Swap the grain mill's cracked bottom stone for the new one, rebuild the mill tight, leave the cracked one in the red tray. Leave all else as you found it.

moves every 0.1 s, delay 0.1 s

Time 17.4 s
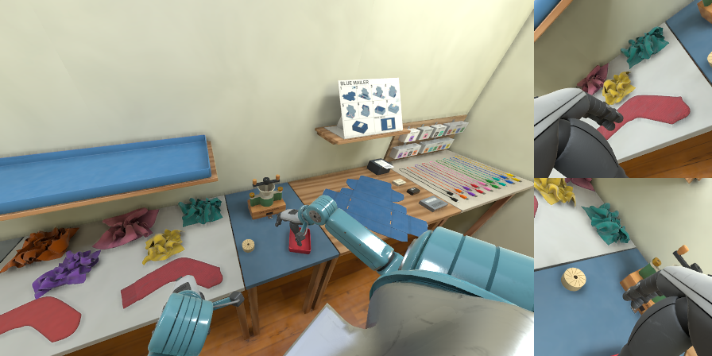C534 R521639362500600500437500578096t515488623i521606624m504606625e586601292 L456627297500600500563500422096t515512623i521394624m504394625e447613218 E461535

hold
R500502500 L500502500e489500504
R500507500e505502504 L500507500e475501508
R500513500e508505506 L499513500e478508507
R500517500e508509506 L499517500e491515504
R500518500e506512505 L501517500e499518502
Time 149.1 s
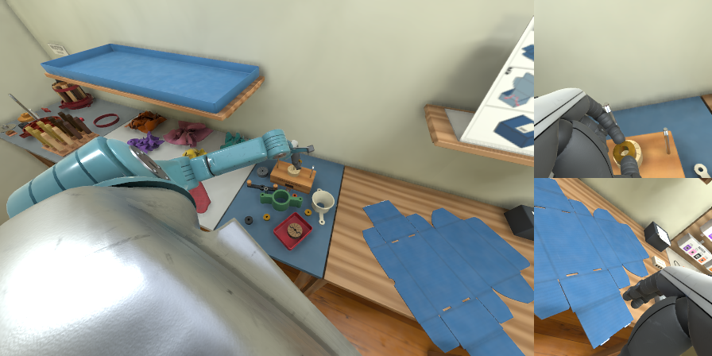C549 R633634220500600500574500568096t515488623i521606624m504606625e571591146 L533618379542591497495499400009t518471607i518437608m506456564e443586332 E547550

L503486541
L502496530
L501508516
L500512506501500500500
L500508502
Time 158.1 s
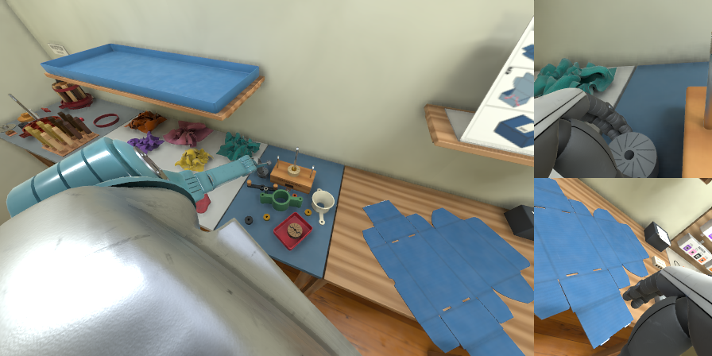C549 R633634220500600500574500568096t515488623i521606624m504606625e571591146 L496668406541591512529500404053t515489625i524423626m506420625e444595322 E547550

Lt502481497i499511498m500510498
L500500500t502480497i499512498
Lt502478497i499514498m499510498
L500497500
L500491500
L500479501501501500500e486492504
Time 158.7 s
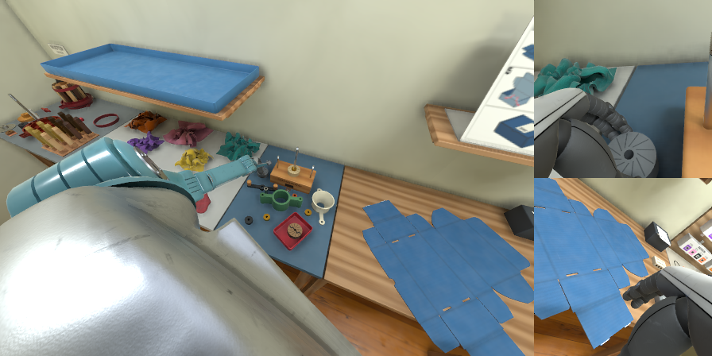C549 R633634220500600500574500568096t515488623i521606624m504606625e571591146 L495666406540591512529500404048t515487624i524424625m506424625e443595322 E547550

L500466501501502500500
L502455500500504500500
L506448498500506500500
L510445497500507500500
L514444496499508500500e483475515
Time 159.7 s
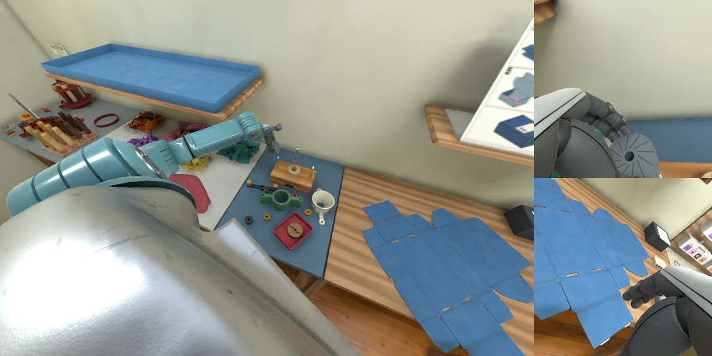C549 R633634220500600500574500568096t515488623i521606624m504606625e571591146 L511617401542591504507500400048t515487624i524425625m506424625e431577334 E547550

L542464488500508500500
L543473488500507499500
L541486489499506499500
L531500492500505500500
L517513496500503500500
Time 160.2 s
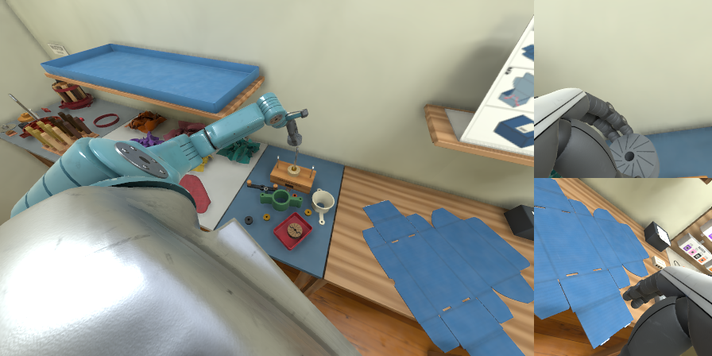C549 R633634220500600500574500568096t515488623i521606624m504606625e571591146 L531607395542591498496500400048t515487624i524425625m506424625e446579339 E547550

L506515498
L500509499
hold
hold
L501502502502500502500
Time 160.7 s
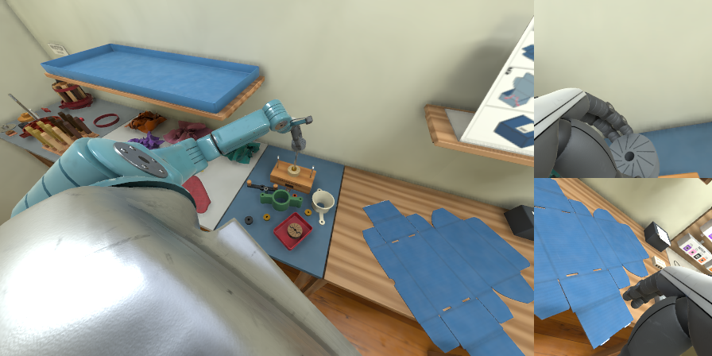C549 R633634220500600500574500568096t515488623i521606624m504606625e571591146 L533611394542591498494500400048t515487624i524425625m506424625e447581338 E547550

L501504503504500503500
L501505502
L500504501501500501500
L499505500
L499507500
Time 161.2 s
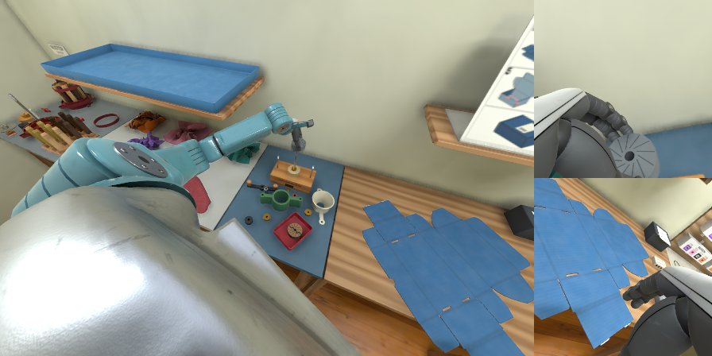C549 R633634220500600500574500568096t515488623i521606624m504606625e571591146 L533612396540592501494504400048t515487625i524424625m506424625e448581337 E547550

hold
hold
hold
L500503499
L500501499
L500499499
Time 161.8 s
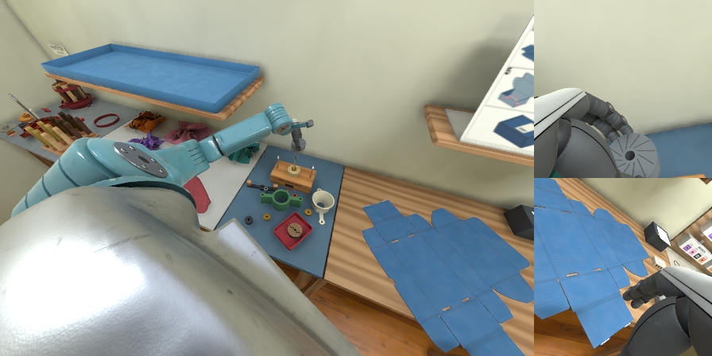C549 R633634220500600500574500568096t515488623i521606624m504606625e571591146 L533612396540592501494504400048t516487625i524424625m506424625e448581337 E547550

L499498498
L499499498
L499501500
L500504500
L500506500
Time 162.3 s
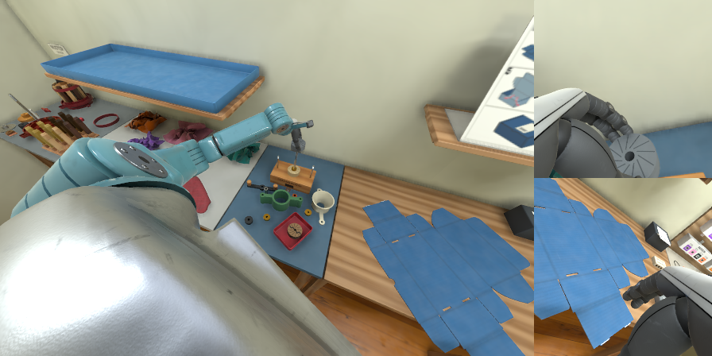C549 R633634220500600500574500568096t515488623i521606624m504606625e571591146 L533613395539592501494503400048t515487625i524425625m506424625e447581337 E547550

hold
hold
hold
L500510500
L500521500e500504497
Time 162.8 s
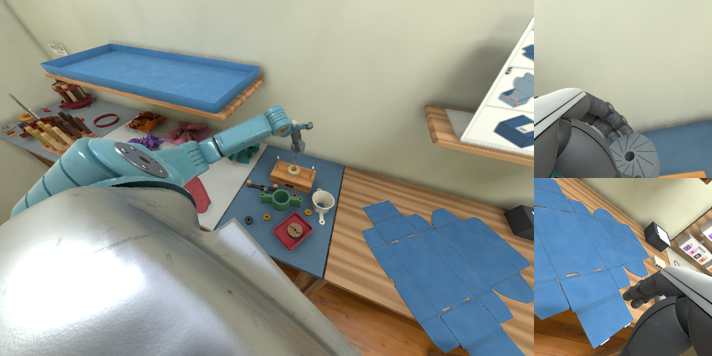C549 R633634220500600500574500568096t515488623i521606624m504606625e571591146 L533615395539592501494504400048t515487625i524425625m506424625e447582336 E547550

L500532499e501508494
L500537500e503511492
L500541500t501477496i498513497m501509497e506512491
L500540500
L500535499
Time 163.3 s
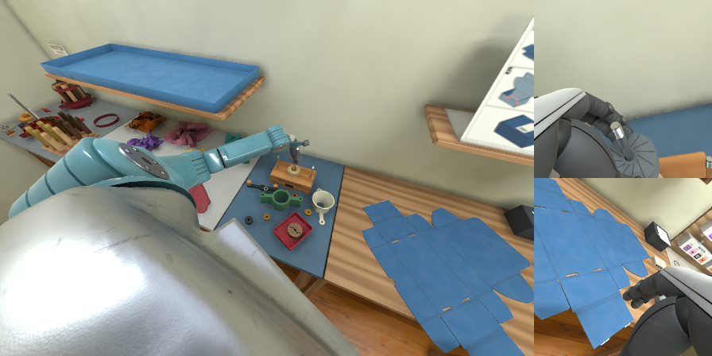C549 R633634220500600500574500568096t515488623i521606624m504606625e571591146 L533635395539592501494503400048t515487624i524425625m507424625e450587332 E547550

L500529499
L500520500
L500513500
L499506500
hold
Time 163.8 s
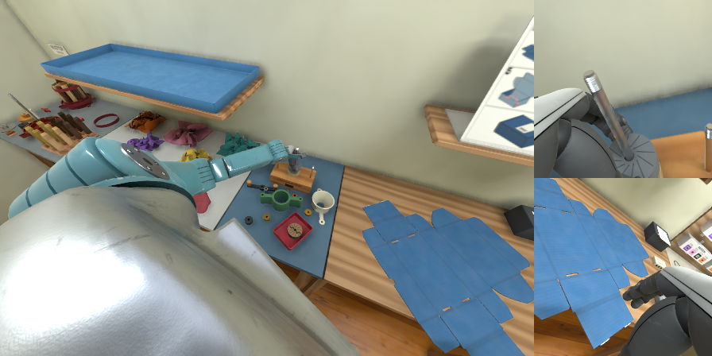C549 R633634220500600500574500568096t515488623i521606624m504606625e571591146 L533645395540592501494503400048t514487624i524425625m507424625e452590330 E547550

hold
L500501500
hold
L500502500t501488499i499506499m500505499
Lt499500500i500501500m500501500
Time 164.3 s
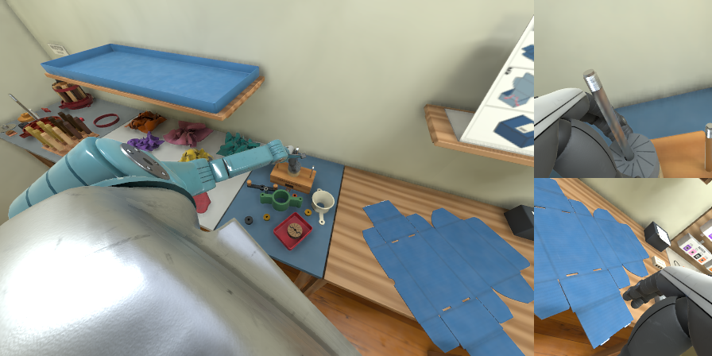C549 R633634220500600500574500568096t515488623i521606624m504606625e571591146 L533645395540592501494503400048t515488624i524424625m507424625e452591330 E547550

L500501500t500501500i500499500m500499500
Lt500501500i500498500m500498500
L498497499500499500500i500499500m500499500
L495489497t500501500i500499500m500499500
L487486490500497500500t500506500i500492500m500493500
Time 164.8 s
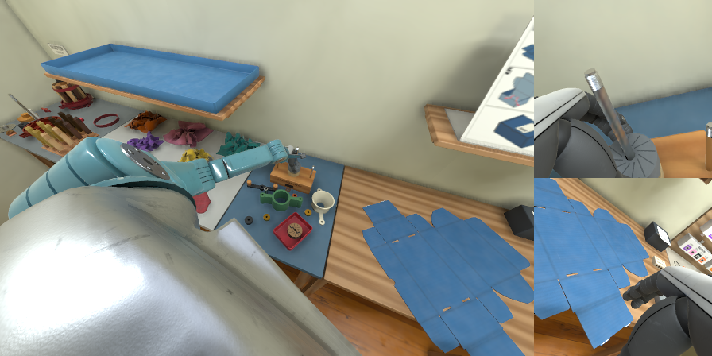C549 R633634220500600500574500568096t515488623i521606624m504606625e571591146 L532643394539592501495503400053t515490625i524422625m507421625e450590330 E547550

L478490477499494499500t500511500i500486500m500485500
L474497466499493499500t500514500i500483500m499482500e466503485
L475504459499492499500t500515499i499486500m499483500e468505481
L478509456499492499500t500509499
L480511455499492499500i500494499m500495500
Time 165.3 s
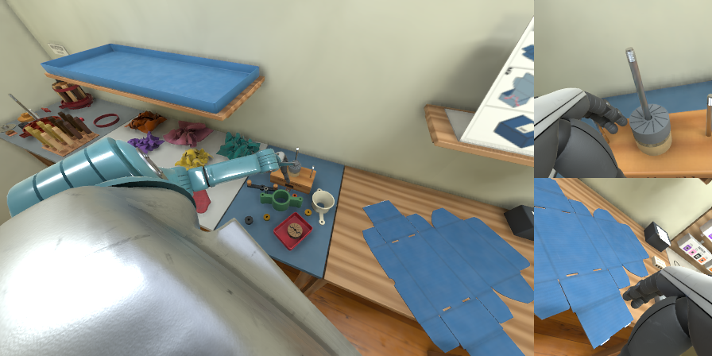C549 R633634220500600500574500568096t515488623i521606624m504606625e571591146 L520642377541591505508502400094t515509624i523401625m506399625e435593321 E547550

L482514456499492499500i500497500
L485518459499492499500
L490521468499493499500e493510477
L495521483e499507486
L498516494499498500500
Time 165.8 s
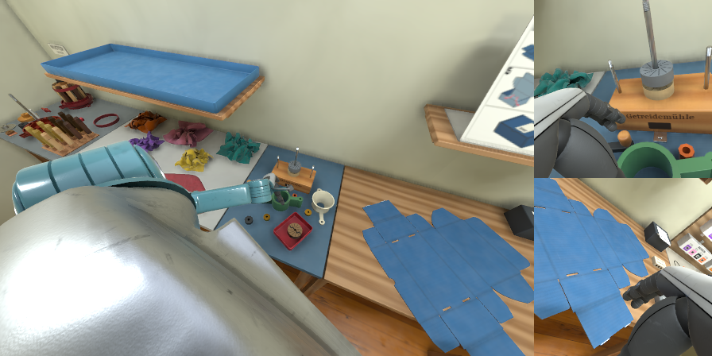C549 R633634220500600500574500568096t515488623i521606624m504606625e571591146 L513651360541591509520501402096t515509624i524398625m506397625e429598308 E547550

hold
hold
hold
L504508501
L507515502t500495501i500501500m500503500
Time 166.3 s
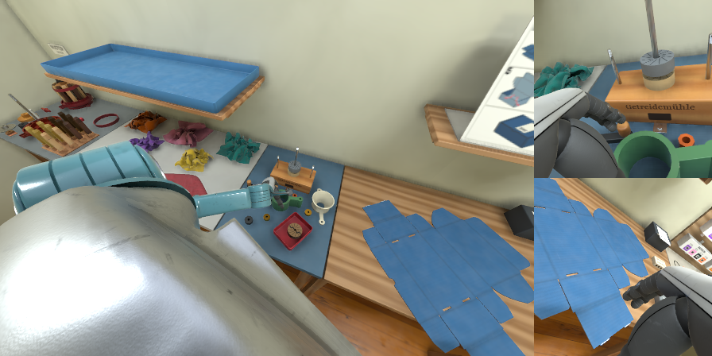C549 R633634220500600500574500568096t515488623i521606624m504606625e571591146 L513654359541591509521500402096t515509624i524398625m506397625e430599307 E547550

L508518502t500493501i500503500m500505500
L507516501i500504500m500505500
L505510500t500496500i500504500m500505500
Lt500497500i500504500m500505500
Lt500497500i500504500m500505500
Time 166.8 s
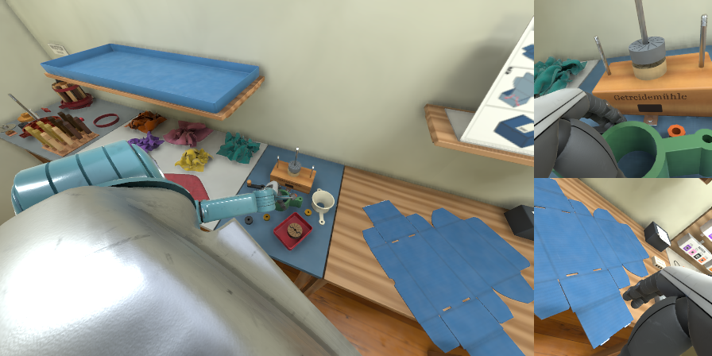C549 R633634220500600500574500568096t515488623i521606624m504606625e571591146 L517660360541591509521500402081t515501625i523404626m506405625e435602306 E547550

Lt500497500i500504500m500505500
Lt500497500i500503500m500505500
Lt500497500i501503500m501500500
Lt500502500i501503500m500499500
Li500504500
Lt500493500i499502500m500505500
Lt501477499i499508500m500512499
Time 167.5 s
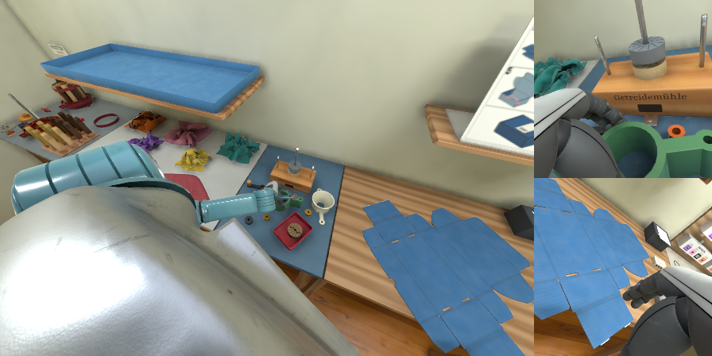C549 R633634220500600500574500568096t515488623i521606624m504606625e571591146 L516660360541591509521500402075t515499625i524410626m506408625e435602306 E547550

Lt502464497i499516500m500517498
Lt502463496i499518500m499519498
Lt502462494i499520499m499521497
hold
Lm500520497
L500497501
L500492501500501500500
